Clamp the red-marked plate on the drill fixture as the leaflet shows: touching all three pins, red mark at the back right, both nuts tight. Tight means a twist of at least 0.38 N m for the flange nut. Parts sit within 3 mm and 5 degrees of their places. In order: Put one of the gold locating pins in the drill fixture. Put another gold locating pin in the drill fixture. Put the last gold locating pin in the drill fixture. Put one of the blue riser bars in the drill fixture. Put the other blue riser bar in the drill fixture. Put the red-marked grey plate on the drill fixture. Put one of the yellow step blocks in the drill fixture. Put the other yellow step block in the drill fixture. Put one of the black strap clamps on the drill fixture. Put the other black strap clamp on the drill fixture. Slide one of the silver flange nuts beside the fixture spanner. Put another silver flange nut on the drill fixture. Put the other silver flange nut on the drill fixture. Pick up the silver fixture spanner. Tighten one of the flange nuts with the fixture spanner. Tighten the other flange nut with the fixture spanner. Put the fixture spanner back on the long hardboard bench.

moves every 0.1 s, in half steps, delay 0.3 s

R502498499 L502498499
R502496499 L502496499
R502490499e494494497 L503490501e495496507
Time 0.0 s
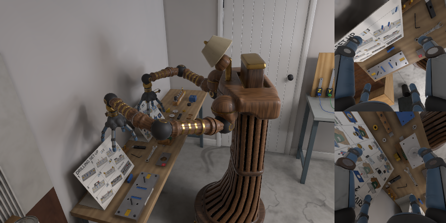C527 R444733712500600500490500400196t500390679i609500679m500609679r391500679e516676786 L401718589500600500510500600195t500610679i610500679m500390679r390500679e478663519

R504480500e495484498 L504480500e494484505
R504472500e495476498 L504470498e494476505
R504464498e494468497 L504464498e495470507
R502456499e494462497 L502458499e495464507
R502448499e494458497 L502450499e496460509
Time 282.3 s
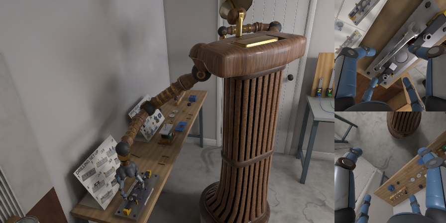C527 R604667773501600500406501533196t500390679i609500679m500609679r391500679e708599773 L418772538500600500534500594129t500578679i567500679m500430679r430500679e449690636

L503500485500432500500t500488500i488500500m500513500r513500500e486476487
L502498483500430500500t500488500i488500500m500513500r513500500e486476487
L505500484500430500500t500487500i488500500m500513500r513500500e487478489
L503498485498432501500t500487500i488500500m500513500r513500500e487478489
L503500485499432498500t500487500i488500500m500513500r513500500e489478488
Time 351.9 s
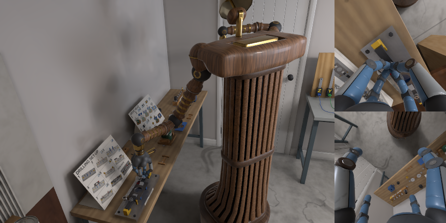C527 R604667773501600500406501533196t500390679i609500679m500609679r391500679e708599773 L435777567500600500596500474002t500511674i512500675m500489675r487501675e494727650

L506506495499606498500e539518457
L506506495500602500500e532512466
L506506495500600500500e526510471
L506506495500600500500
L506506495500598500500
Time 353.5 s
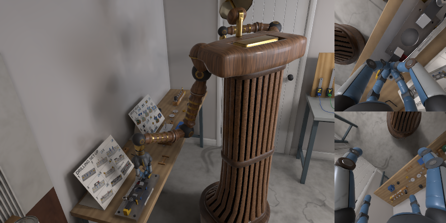C527 R604667773500600500406500533196t500390679i609500679m500609679r391500679e708599773 L436777567499600500456499410008t500514676i514500676m500486676r485500676e513737631

L500498500499398498500t500499500r499500501
L499498498500396500500e471486535
L501500497500394500500t500499500
L502498499500392500500r502500499e459480546
L502498499499390498500r501500500
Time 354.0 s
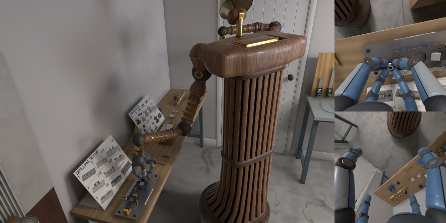C527 R604667773501600500406501533196t500390679i609500679m500609679r391500679e708599773 L436778567500600500536500407023t500522679i521500679m500479678r477500679e509736635

L500500500499388498500e443466554
L500500500500386500500
L500498500500388500500e434454555
L501498497499388498500
L501498497499388498500
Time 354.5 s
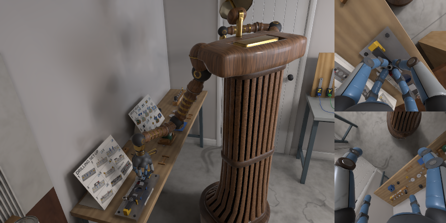C527 R604667773500600500406500533196t500390679i609500679m500609679r391500679e708599773 L436778567500600500599500487023t500521679i521500679m500479679r478500679e496729648

L501498497499388498500e432436542
L501498497499386498500
L499498498499386498500
L502498499499388498500
L502496499500392500500e443432520
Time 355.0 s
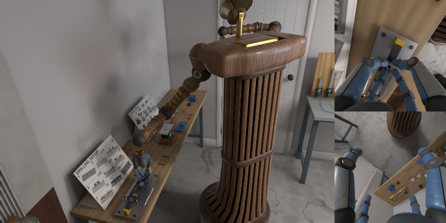C527 R604667773500600500406500533196t500390679i609500679m500609679r391500679e708599773 L436778567500600500547500588023t500521679i521500679m500479679r478500679e474710663

L501496497500394500500
L501498497499392498500
L502498499499392498500e454434508
L502498499499396498500
L502498499499398498500
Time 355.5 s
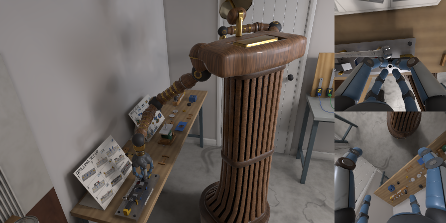C527 R604667773500600500406500533196t500390679i609500679m500609679r391500679e708599773 L436778567500600501454499589023t500521679i521500679m500479679r478500679e461696666

L502498499497398499500e465440498
L502496499497398499500
L502496499500398500500
L502498499500398500500
L502498499499398498500e472444485
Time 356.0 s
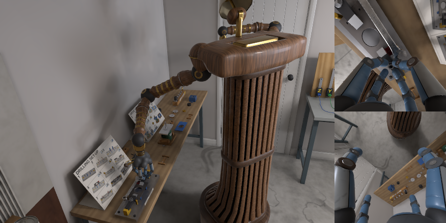C527 R604667773501600500406500533196t500390679i609500679m500609679r391500679e708599773 L436778567500600500400500508023t500521679i521500679m500479679r478500679e449678665

L502498499499400498500
L502498499500418500500
L502498499500458500500
hold
L503498501500500500500
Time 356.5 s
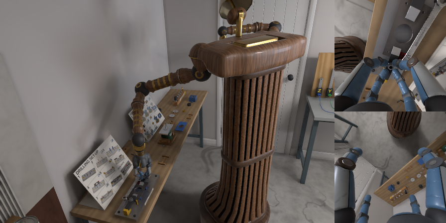C527 R604667773501600500406501533196t500390679i609500679m500609679r391500679e708599773 L436778567500600500442500419023t500521679i521500679m500479679r478500679e440661659

hold
Lt500495500i496500500m500504500r505500500
L504500498r506500500
Li495500500m500505500
L504500498t500496497i494500496m500506496r508500495
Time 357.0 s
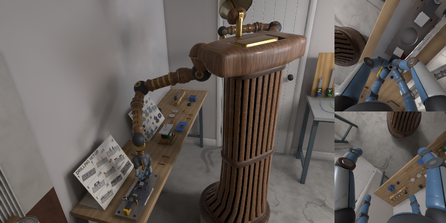C527 R604667773501600500406501533196t500390679i609500679m500609679r391500679e708599773 L436778567500600500446500416021t500520679i521500679m500479679r479500679e440661659

L504502498500516500500t500490494i487500492m500513492r516500490
L504502498500556500500t500488493i485500490m500515490r519501488e512524514
L505500497500588500500t500489493m500513492
L506502499500600500500t500491495i491501496m500508496r517500490
L505506497500602500500t500496498i492500496m501507496r511499494e532556522
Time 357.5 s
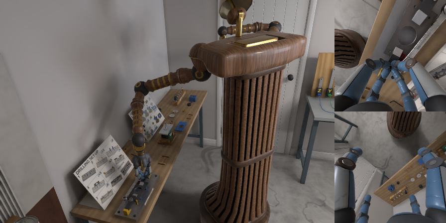C527 R604667773501600500406501533196t500390679i609500679m500609679r391500679e708599773 L436778567500600500431500428008t500515678i513500675m500487675r483500678e441663660

L504506498500602500500t500496498i491500495m501508496r512498493
L504506498500604500500t500495497i490500494m501509495r513498493
L504506500500606500500t500494496i489500493m501510494r514498491e539562514
L504506500500606500500i488500492m501510493r515498491
L504506500500606500500t500493495i487500491m501511492r516498490
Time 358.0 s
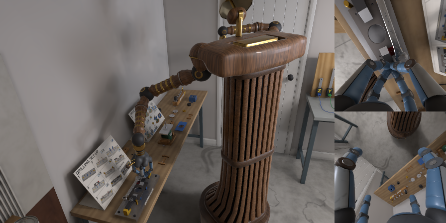C527 R604667773501600500406501533196t500390679i609500679m500609679r391500679e708599773 L436777567500600500400500507002t500511675i512500675m499489674r487502676e447675664

L504506500500606500500e547564503
L504506500502606499500t500492496i485500491m500512492r517499490
L504506500502608499500t500491495i483500489m500514491r518499488
L506506499500610500500t500491494i481500488m500515490r519499487e556568491
L506506499500612500500i482500488
